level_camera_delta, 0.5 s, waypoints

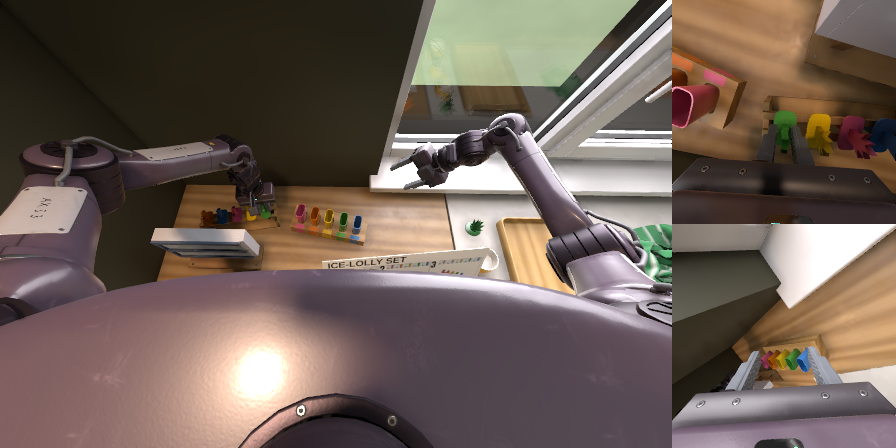R 200 626 431, -61 78 15, 62 59 -52, 65. L -248 754 388, 0 100 -1, -99 0 -14, 19. Base. Head 0 66. Camera 848, 0 92 40, 100 0 0

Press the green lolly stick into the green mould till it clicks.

R500500500500500500500 L500494500500500500481 B500500500
